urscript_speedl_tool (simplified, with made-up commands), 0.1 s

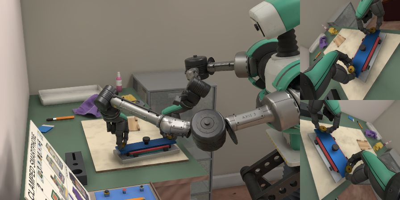R 71 535 1305, 0 100 0, -79 0 62, 22, tips 14 27 124, 24 64 125, 6 64 124, -10 43 56, -22 42 51. L -101 533 1227, 2 100 0, -16 0 -99, 22, tips 15 -27 124, 23 -64 125, 6 -64 125, -10 -43 56, -22 -42 51. Base. Camera 599, 0 29 96, 100 0 0

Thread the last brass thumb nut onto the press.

right: speedl(in_tool([-0.003, 0.004, 0.005, 0.01, 0.02, -1.62]), a=5)
right: rq_move(190)
right: set_thumb([0.001, -0.018, 0.003])
right: set_index([0.002, 0.021, 0.001])
right: set_middle([0.000, 0.010, 0.001])
right: set_ring([0.000, 0.000, 0.000])
right: set_little([0.000, 0.000, 0.000])
left: speedl(in_tool([0.000, 0.000, 0.000, -0.01, 0.00, -1.61]), a=5)
left: rq_move(189)
left: set_thumb([-0.002, 0.023, -0.001])
left: set_index([0.001, -0.016, 0.001])
left: set_middle([0.000, 0.000, 0.000])
left: set_ring([0.000, 0.000, 0.000])
left: set_little([0.000, 0.000, 0.000])
set_base([0.000, 0.000, 0.00])
